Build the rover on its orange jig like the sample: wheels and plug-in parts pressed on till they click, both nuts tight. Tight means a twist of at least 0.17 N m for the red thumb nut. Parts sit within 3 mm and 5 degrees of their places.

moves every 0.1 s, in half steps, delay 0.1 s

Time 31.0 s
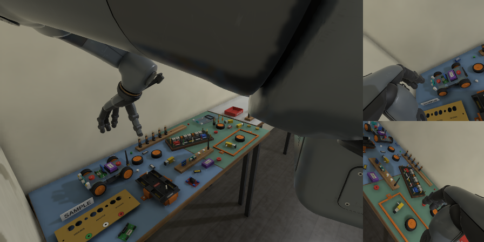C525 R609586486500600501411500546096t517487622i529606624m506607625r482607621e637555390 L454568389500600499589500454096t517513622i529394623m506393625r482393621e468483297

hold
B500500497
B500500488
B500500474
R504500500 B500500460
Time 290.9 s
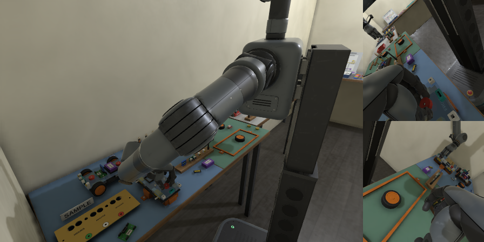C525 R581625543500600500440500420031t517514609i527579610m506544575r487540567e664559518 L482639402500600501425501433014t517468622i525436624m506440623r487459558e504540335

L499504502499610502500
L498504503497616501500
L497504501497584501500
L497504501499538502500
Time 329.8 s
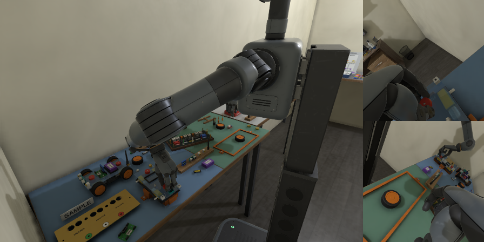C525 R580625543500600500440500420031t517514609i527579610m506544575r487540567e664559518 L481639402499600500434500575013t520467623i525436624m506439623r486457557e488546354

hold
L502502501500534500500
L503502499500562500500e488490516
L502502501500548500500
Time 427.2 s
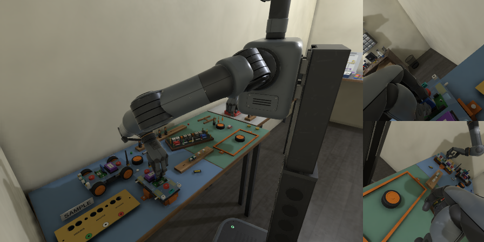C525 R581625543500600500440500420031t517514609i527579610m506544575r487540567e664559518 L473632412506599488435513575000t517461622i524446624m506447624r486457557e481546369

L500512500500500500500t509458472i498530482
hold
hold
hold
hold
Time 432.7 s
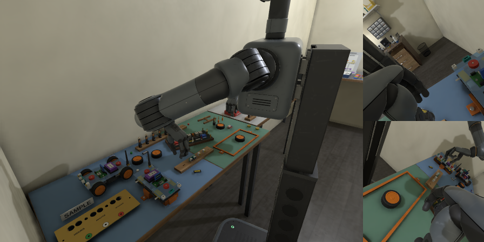C525 R581625543500600500440500420031t517514609i527579610m506544575r487540567e664559518 L496627441505600492423509563028t517476623i526431624m506431625r487460566e480553382

L560522578502488501500
L560522578502486501500
L561524576503486502500
L559528575504488500500
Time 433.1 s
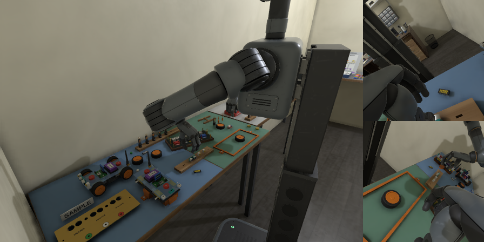C525 R581625543500600500440500420031t517514609i527579610m506544575r487540567e664559518 L509632457505600493417508556028t517476623i526431624m506431625r487460566e483560395

L557532571504488500500
L553532566503488502500
L539532548503492502500
L523528528502496501500
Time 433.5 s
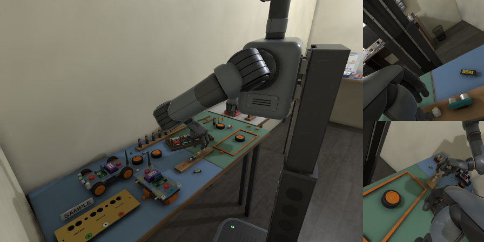C525 R581625543500600500440500420031t517514609i527579610m506544575r487540567e664559518 L521639472504600496413506549028t517476623i526431624m506431625r487460566e489566408

L510518511
hold
hold
hold
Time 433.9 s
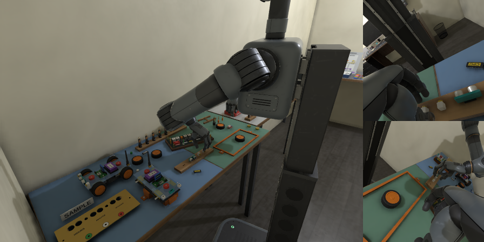C525 R581625543500600500440500420031t517514609i527579610m506544575r487540567e664559518 L523642475504600496412505547028t517476623i526431624m506431625r487460566e491568412

L491512488
L485526479501500498500
L487532483
L494528491
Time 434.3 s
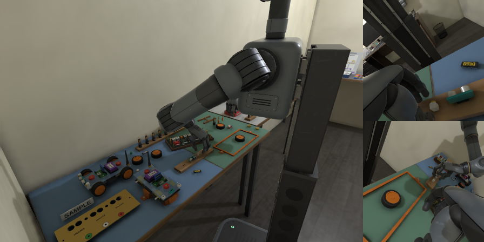C525 R581625543500600500440500420031t517514609i527579610m506544575r487540567e664559518 L521646472504600496412506547028t517476623i526431624m506431625r487460566e491569410

L498516499
hold
hold
L500502500
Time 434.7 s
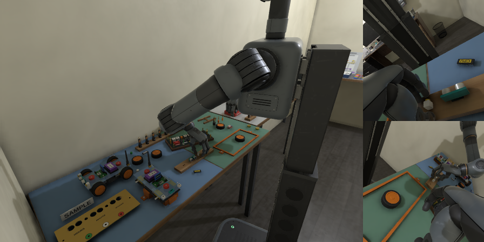C525 R581625543500600500440500420031t517514609i527579610m506544575r487540567e664559518 L520648472504600496412505547028t518475623i526431624m506431625r487460566e492570410

Lt499498500i500502500m500503499
L500500500t499492500i499508500m500505500
Lt499490500i499510500m500505500
Lt500496500i500505500m500505500
Lt500497500i500504500m500505500
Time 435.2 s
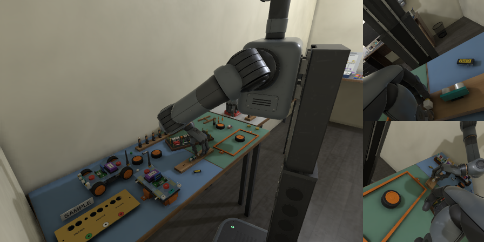C525 R581625543500600500440500420031t517514609i527579610m506544575r487540567e664559518 L520648472504600497412505548016t517470623i525438625m506436625r487460566e492570410

Lt500499500i500502500m500501500
Lt501493498i500504499m500502499r500500499
Lt501488496i500506497m500503497r500500497
Lt501488496i499507497m500504498
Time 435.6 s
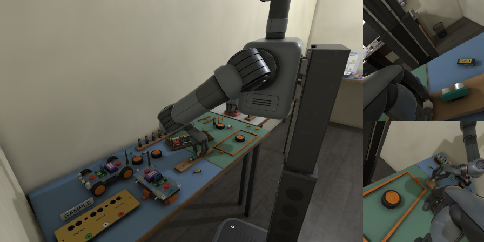C525 R581625543500600500440500420031t517514609i527579610m506544575r487540567e664559518 L520648472504600497412506548011t517467623i525440625m506439624r487460566e492570410

L500494500t502489497i499509498m500504499r500500497
L499474497i499510498r500500497
L496454491i499511497r500500497
L486440465i499512496m500502500r500500497
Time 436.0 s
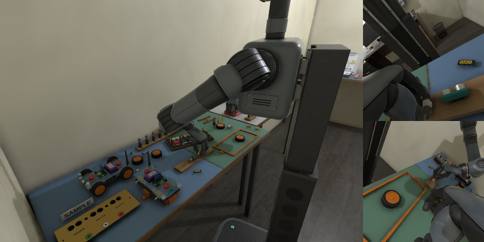C525 R581625543500600500440500420031t517514609i527579610m506544575r487540567e664559518 L520646471505600497412506548006t516464622i525439625m506444622r487460562e491569409

L478436437500502500500t503490497r500500497
L470446415
L466460403500504500500
L464472400t503489497i499512496r500499499
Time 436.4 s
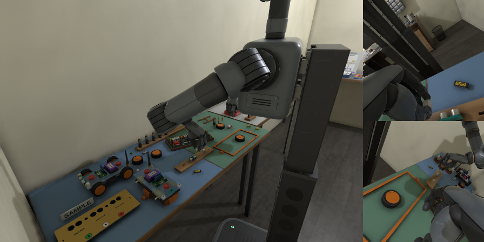C525 R581625543500600500440500420031t517514609i527579610m506544575r487540567e664559518 L516634460504600497413505548005t516464622i525439625m506446622r487460558e484563396

L462480399498504499500
L463486397
L463490397498504499500t503491498i499510497r500499499
L464494395t503493498m500499500
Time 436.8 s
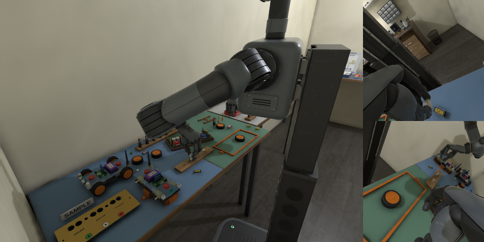C525 R581625543500600500440500420031t517514609i527579610m506544575r487540567e664559518 L508628438504600497414505551005t516464623i525439625m506446622r487459558e482555375

L463498397499504502500t502494498i499509497r500499499
L464506400499504502500t502496499i499508498m500497501
L467512406t502497499i499507498r500499500
L475518430498502499500t502495499i499509498m500499501
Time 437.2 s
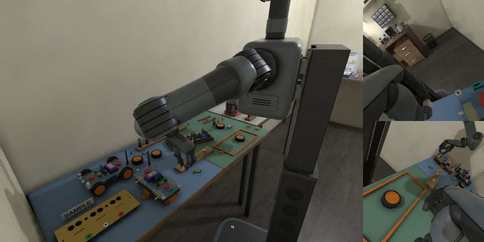C525 R581625543500600500440500420031t517514609i527579610m506544575r487540567e664559518 L500628416503600497415504553007t516465623i525439625m506445622r486458556e486545357

L483522456i499508497
L491514480t501492498
L497506493t501493499i499506498
Lt502494498m500499500
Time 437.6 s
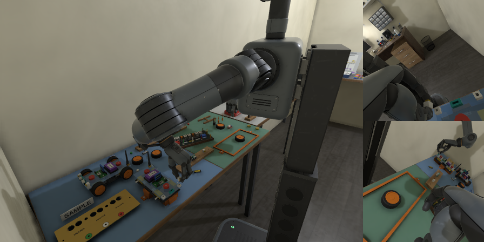C525 R581625543500600500440500420031t517514609i527579610m506544575r487540567e664559518 L496632405504600497416505554008t517467624i525441625m506443623r486457557e489542351

Lr500500501
Lt502497499i499505498m500498500r500501502
L498506499503500502500t501496499i499506498m500499500r500501503
L495514497507498504500t501492498i499508497m500502499r500501501
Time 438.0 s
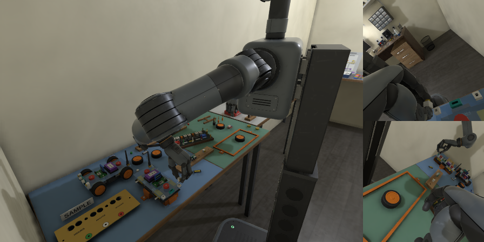C525 R581625543500600500440500420031t517514609i527579610m506544575r487540567e664559518 L496632404504600497416505554009t517466623i525440625m506442623r486457558e489542351

L495512497t502486496i499510497m500504499
L498508499r500499498
L502506501i499511496m500503499
L504506500t503490497i499510496m500501499
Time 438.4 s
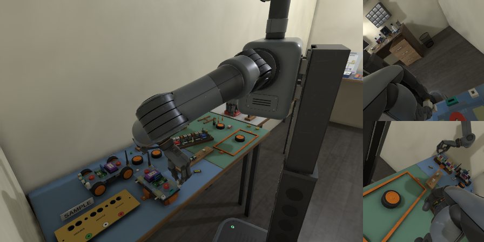C525 R581625543500600500440500420031t517514609i527579610m506544575r487540567e664559518 L495634404502600500415502553006t516465623i525440625m506445623r487458558e489542350

L504506500t502493498i499509497m500499500r500500499
L504506500t502495499i499508498m500497501
L501504498t502496499
L498506499
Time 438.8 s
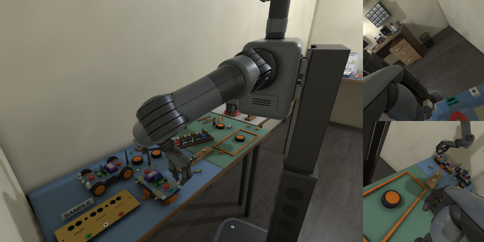C525 R581625543500600500440500420031t517514609i527579610m506544575r487540567e664559518 L496635404502600499415502553006t516465623i525440625m506445622r486457557e489543351

L498508499i499507498m500499501r500500501
L500508500t502495499m500499501
Lt502496499i499506498r500501502
Lm500499500r500501502
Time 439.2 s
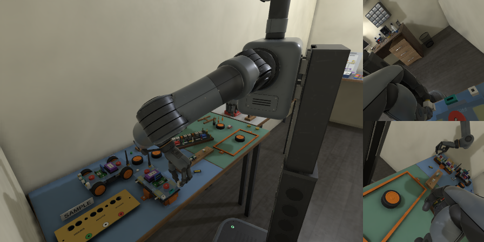C525 R581625543500600500440500420031t517514609i527579610m506544575r487540567e664559518 L496637404502600500415502553008t517466623i525440625m506443624r486457557e489544351

Lt501496499i500505498r500501502
Lt501495499r500500502
Lm500501500r500500501
Lt500498500i500502500r500500499
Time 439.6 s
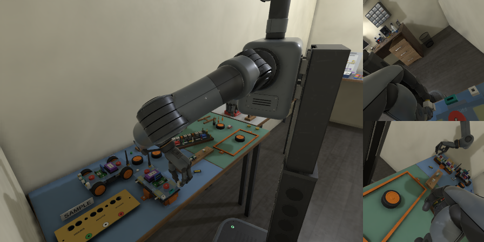C525 R581625543500600500440500420031t517514609i527579610m506544575r487540567e664559518 L496637404502600500415502553009t517467624i525441625m506442624r487458560e489544351

Lt500501500i500500501m500499500
Lt500502500i500499500m500498500
Lt500502499i500498499m500497500
Lt501503500i500497499m500497500
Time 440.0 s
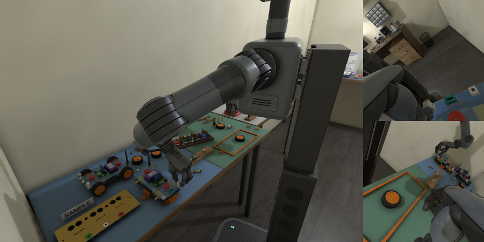C525 R581625543500600500440500420031t517514609i527579610m506544575r487540567e664559518 L496637404502600500415502553012t516469624i525439626m506441624r487459559e489544351

Lt501505500i501493500m500494500r500500501
Lt500504500m500494501r500501504
Lt500502500i500497500r500501505
Lr500501505
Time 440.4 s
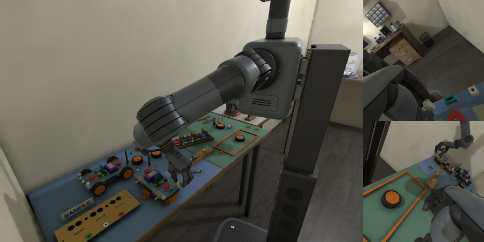C525 R581625543500600500440500420031t517514609i527579610m506544575r487540567e664559518 L496637404502600500415502553023t517473623i525433625m506435624r487459562e489544351

L500496500m500499500r500500504
L500480500
L501466498
L515476488501504503500
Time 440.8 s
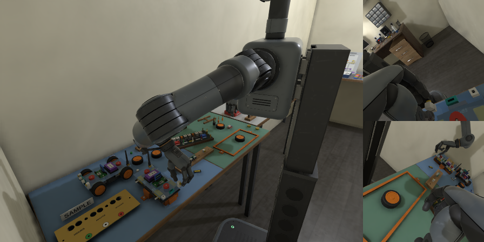C525 R581625543500600500440500420031t517514609i527579610m506544575r487540567e664559518 L496634404502600500415502553023t517473624i525433625m506434624r487460566e490543351

L524496477501506506500
L519508481
L507512493
L501512498
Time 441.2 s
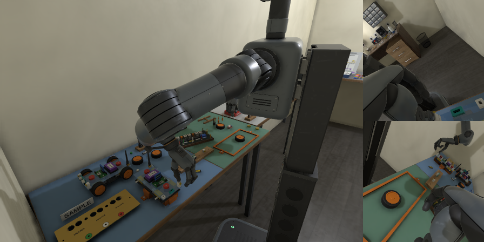C525 R581625543500600500440500420031t517514609i527579610m506544575r487540567e664559518 L499633401499600500417499555024t517474624i525433625m506434624r487459566e491539347

L498516499
hold
hold
hold
L500518496t499501501
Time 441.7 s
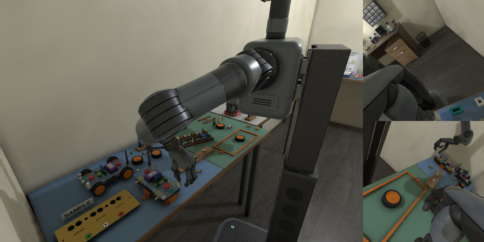C525 R581626543500600500440500420031t517514609i527579610m506544575r487540567e664559518 L499633401498600501417498555023t517472623i525433625m506434624r487459566e491539347

L500522496
L500528496
L501532494
L500532493
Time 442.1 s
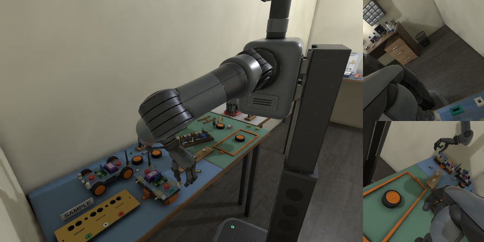C525 R581626543500600500440500420031t517514609i527579610m506544575r487540567e664559518 L499633401497600501417497555022t517472623i525433625m506434624r487459566e491539347

hold
L499532494
Lt499502501
hold
Lt499502502
L499530494t499505502i500498500m500497501
L500520496t499506502
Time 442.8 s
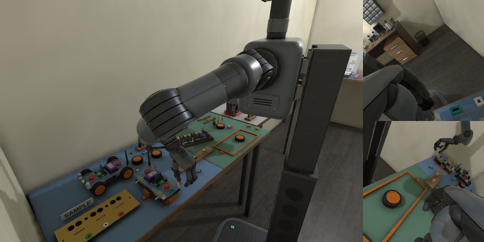C525 R581626543500600500440500420031t517514609i527579610m506544575r487540567e664559518 L499633401496600501417496555022t517472623i525433625m506434624r487459566e492539347

L499510497t499507501m500498500
L498504499
L497496501t499506501
L499488502
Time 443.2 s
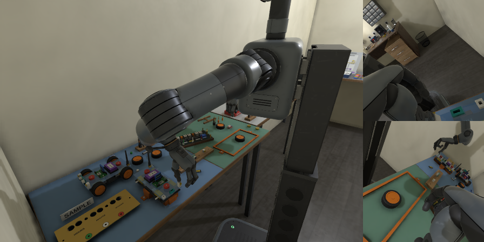C525 R581625543500600500440500420031t517514609i527579610m506544575r487540567e664559518 L499633401498600501417498555027t516474624i525431625m506431625r487459566e492539347

L499480502t501501500
L502478501t501497499
L502482504
L508492521
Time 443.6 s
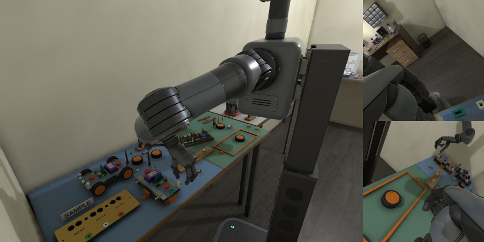C525 R581625543500600500440500420031t517514609i527579610m506544575r487540567e664559518 L499629401499600500417499555030t516478624i525431625m506431625r487459566e492537346

L515500544
L525506570498498499500
L530510587498496499500
L535510595498496499500
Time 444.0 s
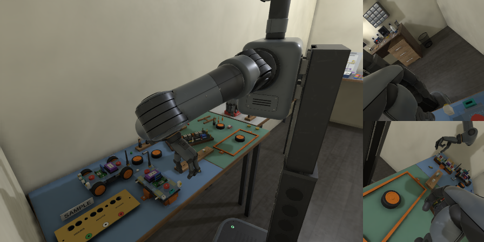C525 R581625543500600500440500420031t517514609i527579610m506544575r487540567e664559518 L502629410500600500416500555028t517476624i525431625m506431625r487459566e489542352

L539510597
L539510597498498499500
L537512596499496497500
L536512598
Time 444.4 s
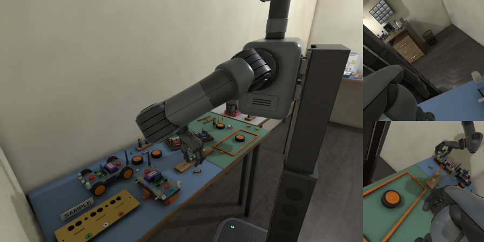C525 R581625543500600500440500420031t517514609i527579610m506544575r487540567e664559518 L510631430500600498415502553028t517476624i525431625m506431625r487459566e484554369

L537512596500496500500
L537512596500496500500
L537514596
L536516598501498498500
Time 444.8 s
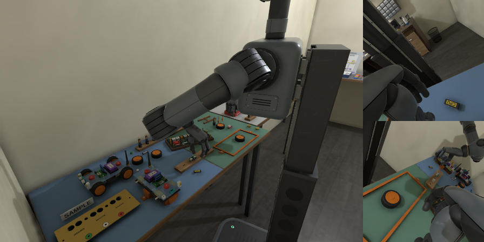C525 R581625543500600500440500420031t517514609i527579610m506544575r487540567e664559518 L518634451502600497414503550028t517476624i525431625m506431625r487459566e485563388

L537518596499496497500
L534518592
L533522584500496500500
L525524563
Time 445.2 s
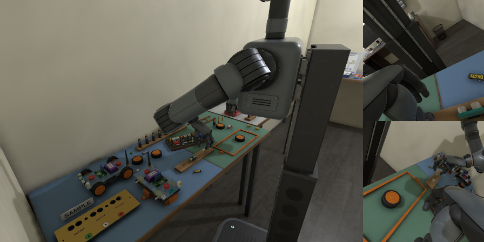C525 R581625543500600500440500420031t517514609i527579610m506544575r487540567e664559518 L526637472503600496413505549028t517476624i525431625m506431625r487459566e490568409

L516524538
L506516518
hold
hold
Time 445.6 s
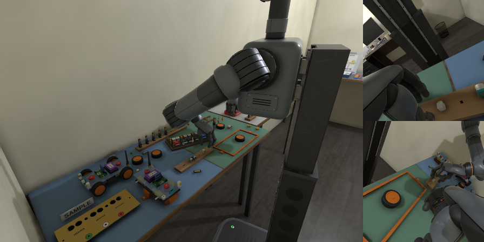C525 R581625543500600500440500420031t517514609i527579610m506544575r487540567e664559518 L530642482503600496412505548028t517476624i525431625m506431625r487459566e496570419

hold
L491512488499498497500
L486526477
L488532481499498497500
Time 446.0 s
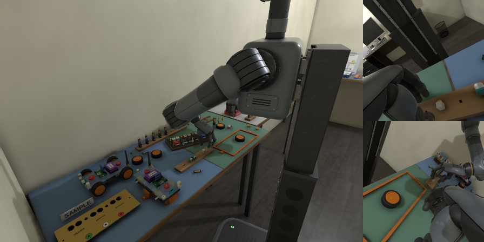C525 R581625543500600500440500420031t517514609i527579610m506544575r487540567e664559518 L529643481504600496412505547028t517476624i525431625m506431625r487459566e496570418

L494528491
L499518497
hold
hold
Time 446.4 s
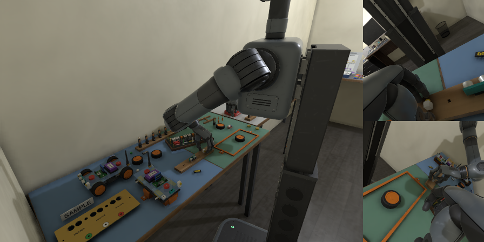C525 R580625543500600500440500420031t517514609i527579610m506544575r487540567e664559518 L527648478505600496412506546028t517476624i525431625m506431625r487459566e496572417

Lt500499500
L498504499t499496500i500504500m500503500
L498502499t500491500i499506500m500508500
L501500498t500494500i499506500m500505500
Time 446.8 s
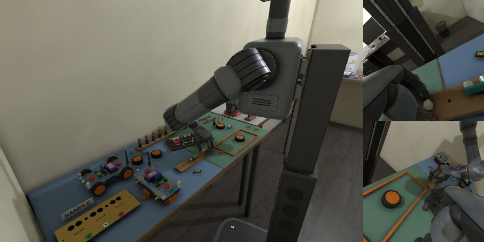C525 R581625543500600500440500420031t517514609i527579610m506544575r487540567e664559518 L527648479504600496412506546027t517476624i525432625m506432625r487459566e496572417

Lt500494500i499506500m500505500
Li500503500m500502500
Lt500495498i500503499m500503499
Lt501490497i500505498m500505498r500500497
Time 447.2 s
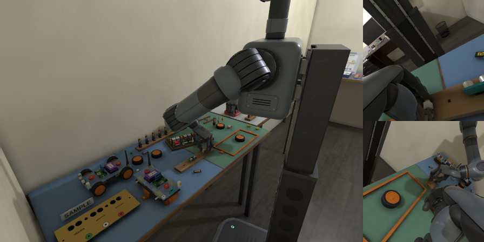C525 R581625543500600500440500420031t517514609i527579610m506544575r487540567e664559518 L528648478505600496412506546013t517469624i525439625m506439625r487459566e496572417

Lt501486495i499508497m500507497
Lm500505498r500500497
L500496500t502489497i499509497r500500497
L498478496t503491497r500500497
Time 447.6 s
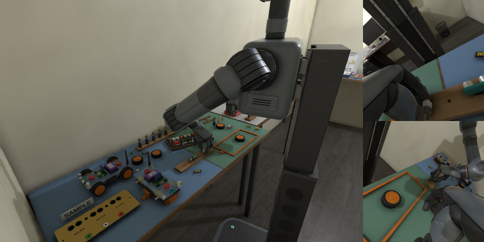C525 R581625543500600500440500420031t517514609i527579610m506544575r487540567e664559518 L527648478505600496412506546005t516464622i525439625m506445622r487459563e496572417

L493458489t503490497i499510497r500500497
L483448463r500500497
L468448438500502500500
L458456420m500501500r500499498
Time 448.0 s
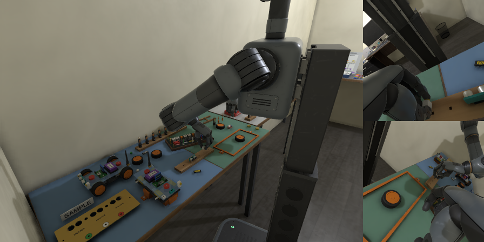C525 R581626543500600500440500420031t517514609i527579610m506544575r487540567e664559518 L526641475505600496412506547005t516464622i525439625m506446622r487459560e492569412

L455464413500502500500
L455472410500502500500
L455476410500504500500i499511496r500499499
L455478410
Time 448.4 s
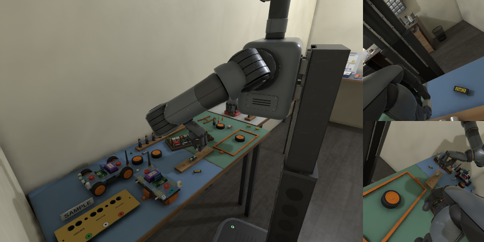C525 R580625543500600500440500420031t517514609i527579610m506544575r487540567e664559518 L516632457504600497412505548005t516464622i525439625m506446622r487458558e484563393

L453480409498502499500
L451484408498502499500
L451486408499504502500
L453488409
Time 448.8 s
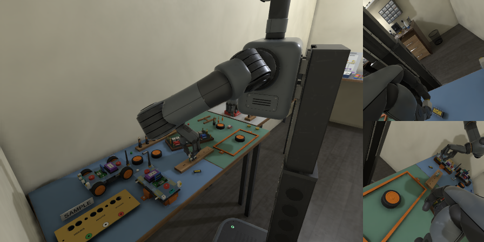C525 R581625543500600500440500420031t517514609i527579610m506544575r487540567e664559518 L506628437504600497413505550005t516464622i525439625m506447622r486458557e483555374

L453490409498502499500
L451492408498502499500
L452494407499504502500
L452498407499504502500
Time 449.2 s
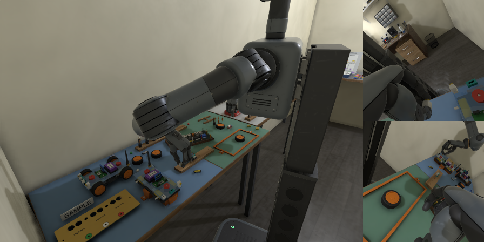C525 R581625543500600500440500420031t517514609i527579610m506544575r487540567e664559518 L496626418504600497414505551005t516464622i525439625m506447622r486458557e485545358

L453502409
L453510412498502499500
L457518421500502500500
L471528444499502502500
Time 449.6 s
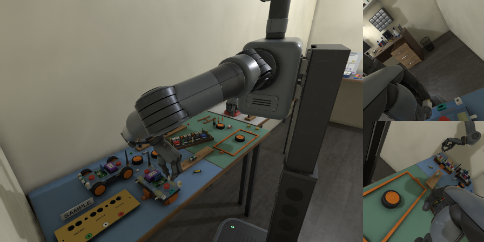C525 R581625543500600500440500420031t517514609i527579610m506544575r487540567e664559518 L486626398504600497415505553005t516464622i525439625m506447622r486458557e490537348

L482532468499502502500t504490497
L494522487
hold
hold
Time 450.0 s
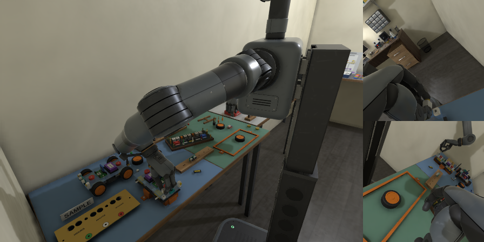C525 R580625543500600500440500420031t517514609i527579610m506544575r487540567e664559518 L481632389504600497416505554005t517464623i525439625m506447622r486458557e492537346

hold
L496508502499500497500
L495518504498500496500
L496518502498500496500
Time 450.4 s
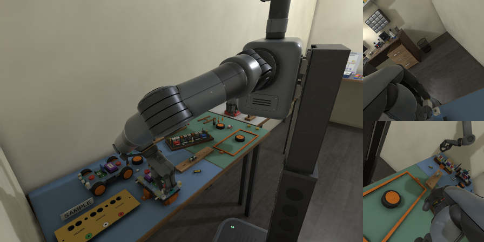C525 R581625543500600500440500420031t517514609i527579610m506544575r487540567e664559518 L481632389504600496416505554005t517464623i525439625m506447622r486458557e492538346

L498510499
L503506499
L504504500
L504504500
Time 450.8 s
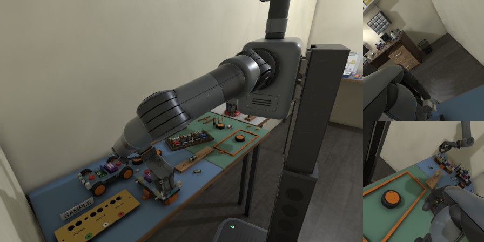C525 R580625543500600500440500420031t517514609i527579610m506544575r487540567e664559518 L481635390506600495416507554005t517464623i525439625m506447622r486458557e491540348

L502504501
L500506500
L500508500
L500510500
